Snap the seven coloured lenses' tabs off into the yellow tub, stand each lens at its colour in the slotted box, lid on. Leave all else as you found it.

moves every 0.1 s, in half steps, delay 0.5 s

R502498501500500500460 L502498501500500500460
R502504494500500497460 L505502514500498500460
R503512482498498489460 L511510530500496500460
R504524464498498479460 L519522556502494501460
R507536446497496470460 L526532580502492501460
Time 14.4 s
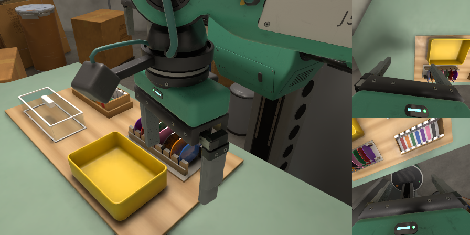C534 R476557429500600501442500581110e434515510 L500562311499600500441499581110e592521298

R509544433496496465460 L531540597502492501477
R510544431494496464473 L532542602502490501500e504504498
R507542431494496464500e488554455 L532540602503490502500e498502499
R509542430495496462500e491556451 L536540605503490502500e490502500
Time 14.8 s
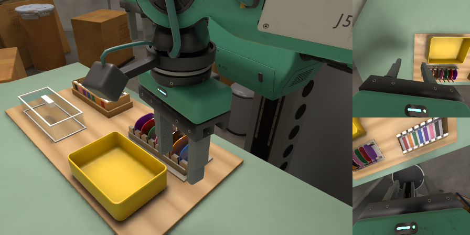C534 R476560425508600500442505581046e433518507 L502564317499600501439499580035e593522298

R509542430495496462500 L535540602503490502500
R509544430494496464500 L532540599503490502500
R506542433496496465500 L527534586503490500500
R508540434496496465500 L521526567503494500500
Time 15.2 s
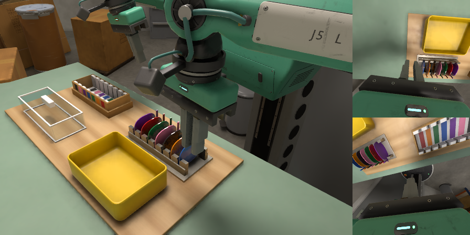C534 R478569410534594498442522579000e429530498 L508573337498600501434498575012e594523298

R506532443495496469500 L514514539502496501500
R506522457496498478500 L506504516502498501500
R505512476498500486500
hold
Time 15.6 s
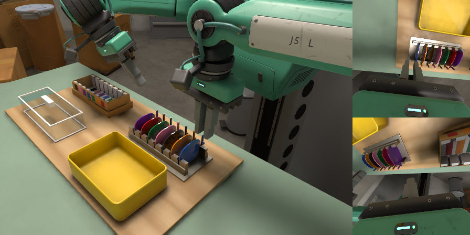C534 R480578395558582497449539576000e428543487 L515581357497600503429496570012e589524298

hold
hold
hold
hold
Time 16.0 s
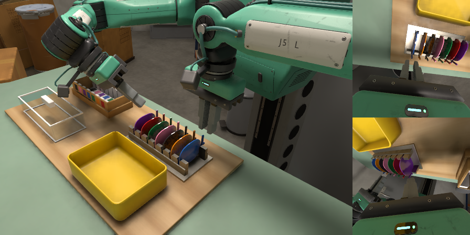C534 R480584385571570497455549574000e430553479 L516583362496600503428495569012e587524298

hold
hold
R502496504 L502498504
hold
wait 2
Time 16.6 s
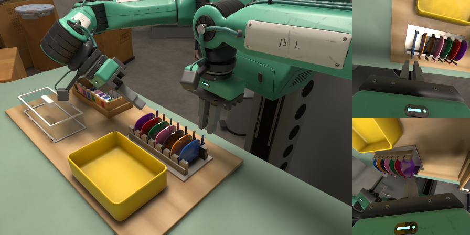C534 R480584385572570496455550574000e430553479 L516583362496600504428495569012e587524298

R503516500e501502496 L498508499
R507536497 L495518496
R511552495 L497530498e494510498
R511556495 L499534502
R507550497 L500532503
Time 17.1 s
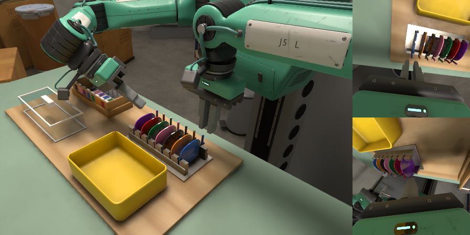C534 R481584385572570496455550574000e430553479 L516583362496600504428495569012e587524298

R504538501 L500526503
R503530500 L500514503
R502524501
hold
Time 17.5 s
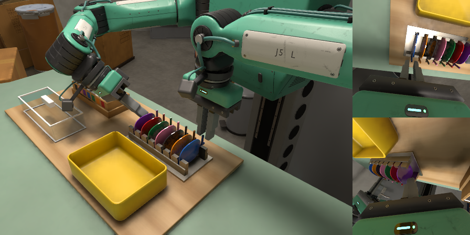C534 R482593384572569496455550574000e430557478 L516589362496600504428495569012e586526298

R502526501
hold
hold
hold
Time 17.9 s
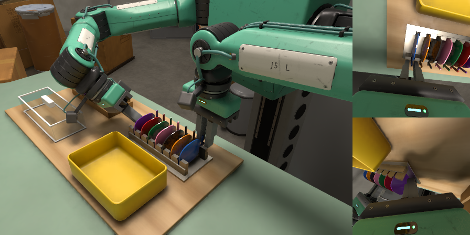C534 R482598384572569496456551574000e430560478 L516593362496600503428495569012e585528297

hold
L498498499
hold
L498500499
hold
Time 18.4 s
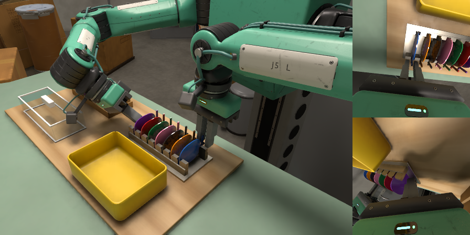C534 R482598384573568496456551574000e430560478 L516593362496600503428495569012e585528297

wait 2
R498528506 L500498500500500500488
R493532510
L504498498
L511500495
L516500492
L521500485
L526498481
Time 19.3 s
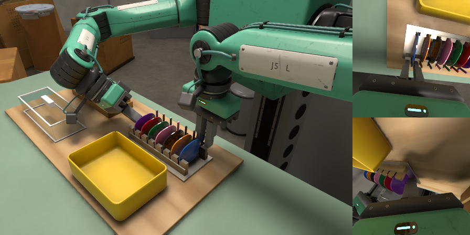C534 R482598384573568496456552574000e430561479 L516593362496600504428495569003e585528297

L524498480
R493532510 L507498493
hold
hold
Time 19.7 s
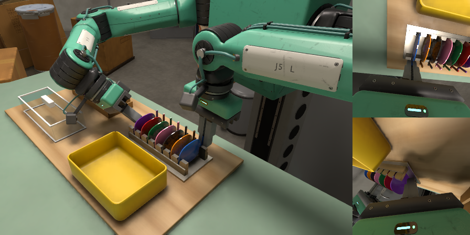C534 R482598384574567495457553573000e430561479 L516593361494600505428493569003e588529297

hold
hold
L495500504
hold
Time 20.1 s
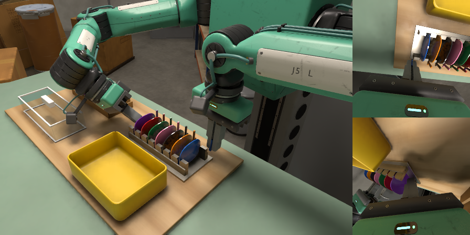C534 R482598384574567495457553573000e430561479 L520593358496600504428495569003e592529296

hold
hold
L498480503
L496458502
L484448496
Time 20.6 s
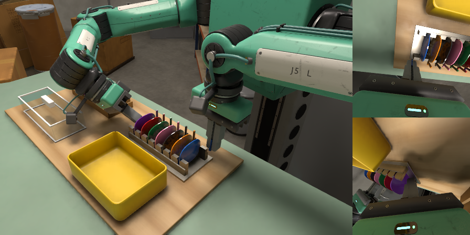C534 R482598384574567495457553573000e430561479 L520593358496600504428495569003e591529297

L466450485e487474508
L437470472e470480508
L413488460
L401500453
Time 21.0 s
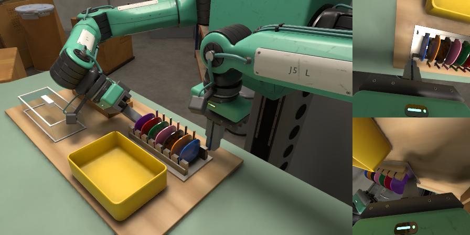C534 R482598384574567495457553573000e430561479 L519590359496600504428495569003e591528297

L399500452
L399502452e435504515
L402508454e437504516
L426530466e453514511
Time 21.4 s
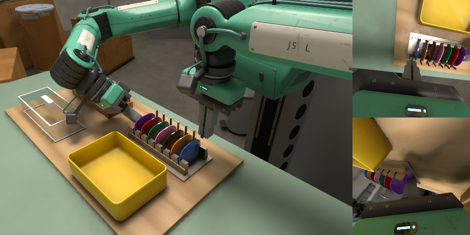C534 R482598384574567495457553573000e430561479 L510582354496600504428495569003e585524298

L452552478
L475558490
L490550497
L498530503
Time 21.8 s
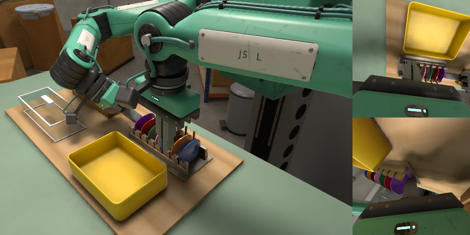C534 R482598384574567495457553573000e430561479 L490582344497600504428495569003e573525301

hold
L499500502
hold
hold
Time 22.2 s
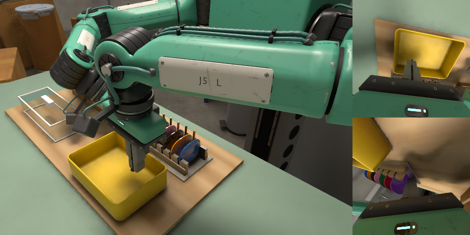C534 R482598384574567495457553573000e430561479 L481592339496600504428495569003e568530301

hold
L498500503500500500510
L498500503500500500509
hold
hold
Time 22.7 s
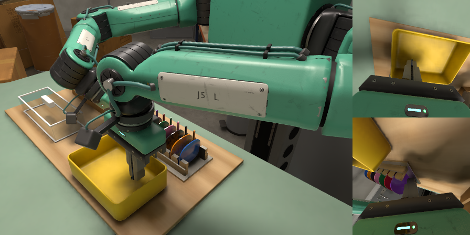C534 R482598384574567495457553573000e430561479 L481594339496600504428495569003e568531301

L499490502
L499472502
L502454504
L511444513e506468505
L529452528
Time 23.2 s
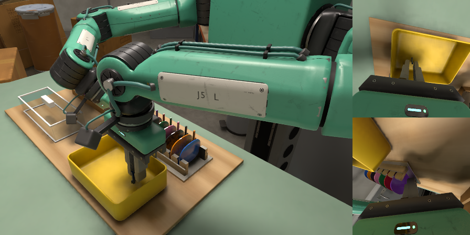C534 R482598384574567495457553573000e430561479 L481595339496600504428494569012e568531301

L549472548
L567490561
L576498569
L577502571e528488495
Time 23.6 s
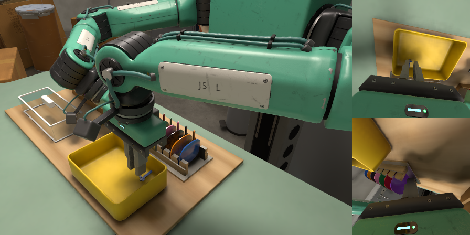C534 R482598384574567495457553573000e430561479 L482588340496600504428494569012e569527302

L577502571
L567500561
L551500546
L528500530
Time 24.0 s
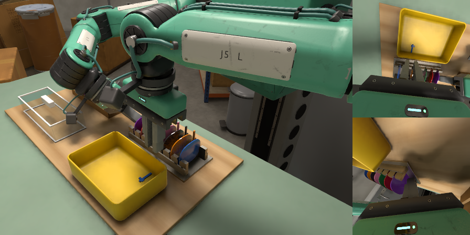C534 R482598384574567495457553573000e430561479 L493583350496600503428494569012e575525300

L509500514
L499500504
hold
hold
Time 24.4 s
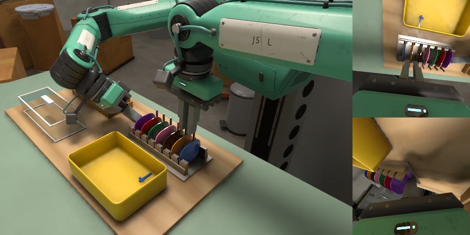C534 R482598384574567495457553573000e430561479 L509583363496600503428494569012e580523300

hold
L498512503
L498524503
L498534503
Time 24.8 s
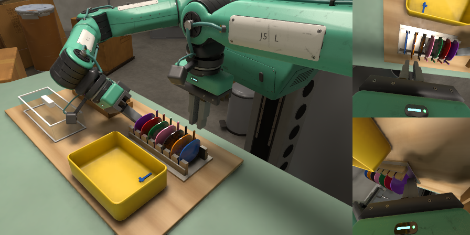C534 R482598384574567495457553573000e430561479 L511583366496600504428495569012e580523300

L496538502
L497536500
L498528503
L498514503
hold
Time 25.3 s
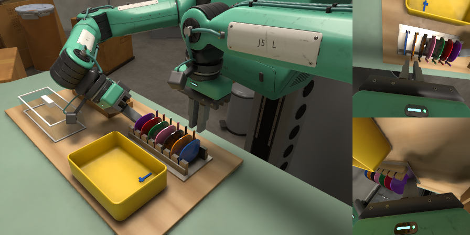C534 R482598384574567495457553573000e430561479 L511587366496600504428494569012e579525299

L499500502
L499500502498500499488
hold
hold
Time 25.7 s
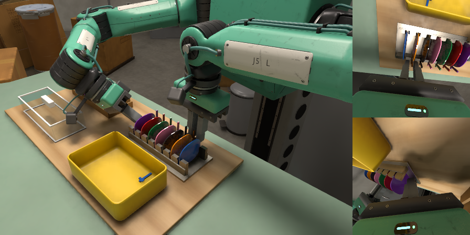C534 R482598384574567495457553573000e430561479 L511593366496600504428495569012e578528299

hold
L500500500
L507500497
L511500495
L517500490e520496497
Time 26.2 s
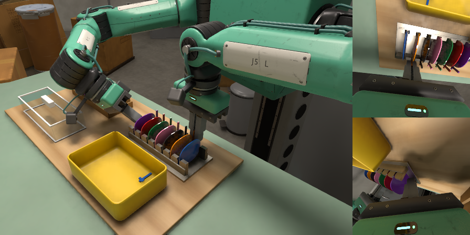C534 R482598384574567495457553573000e430561479 L511593366496600503428495569003e577528299

L521500485
L526500481
L515498486
L502500497
L497500500
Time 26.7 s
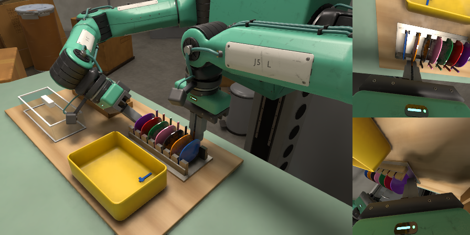C534 R482598384574567495457553573000e430561479 L511593366495600504428493569003e580528299

hold
hold
L498482503
L496462502
